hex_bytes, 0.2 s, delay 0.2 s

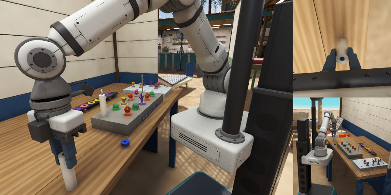R -189 235 275, 0 100 0, 92 0 -40, 24. Base. Camera 314, -1 31 95, 100 2 0

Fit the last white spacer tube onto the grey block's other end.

8897EA6B5800800800D98800800800
